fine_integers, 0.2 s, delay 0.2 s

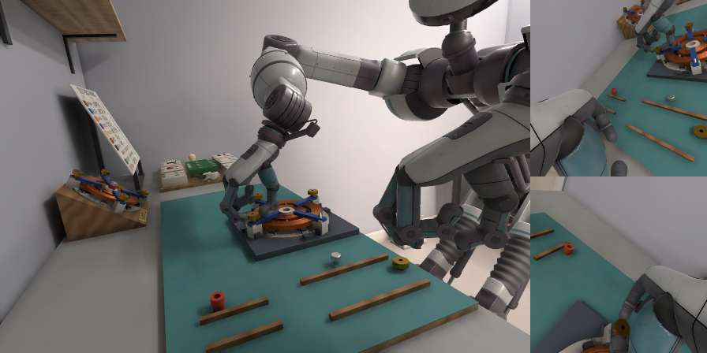R 770 40 68, -1 -2 -100, 100 10 -1, 14, tips 25 34 133, 26 81 135, 9 55 83. L 641 390 125, 0 0 -100, -86 51 0, 17, tips 24 -32 133, 26 -84 135, 9 -54 93. Base. Camera 923 626 313, -30 -92 -25, -94 33 -9
77041,3965,6775,21055,23200,-408,1367,2489,3407,13315,2612,8142,13506,899,5487,8257,64102,39005,12536,15540,-27298,3,1718,2420,-3184,13349,2554,-8449,13484,893,-5435,9262,0,0,0

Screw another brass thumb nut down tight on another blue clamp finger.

77317,3936,6836,13450,28453,-97,1316,2388,3508,13315,2612,8159,13501,899,5473,9036,64188,38945,12517,15535,-27296,-35,1699,2457,-3159,13349,2552,-8464,13491,895,-5425,9198,2,-11,-2
